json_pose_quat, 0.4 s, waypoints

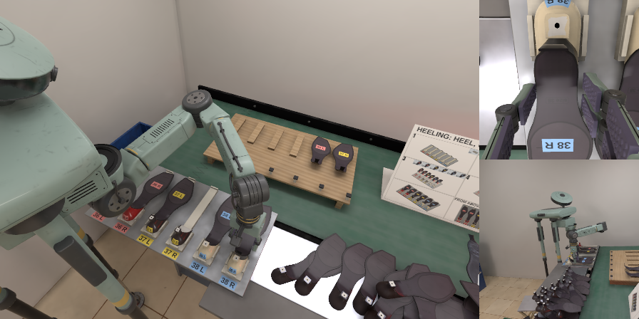R 441 -311 77, 0 0 -100, -29 96 0, 52. Base. Camera 145 -527 783, 54 46 -70, 68 -74 3
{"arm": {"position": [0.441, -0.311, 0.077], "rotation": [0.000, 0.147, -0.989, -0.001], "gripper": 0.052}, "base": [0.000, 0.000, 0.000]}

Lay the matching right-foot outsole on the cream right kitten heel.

{"arm": {"position": [0.436, -0.311, 0.064], "rotation": [0.000, 0.141, -0.990, -0.001], "gripper": 0.030}}
